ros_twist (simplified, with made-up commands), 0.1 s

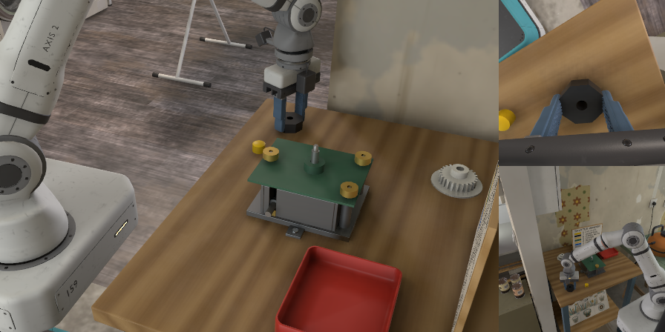R 410 389 876, 0 0 -100, 46 89 0, 47. Base. Camera 641 -534 1412, -27 78 -56, 95 33 0

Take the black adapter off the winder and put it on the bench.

twist: {linear: {x: 0.000, y: 0.000, z: 0.000}, angular: {x: 0.00, y: 0.00, z: 0.00}}
gripper: {position: 0.066}
cmd_vel: {linear: {x: 0.000, y: 0.000}, angular: {z: 0.00}}
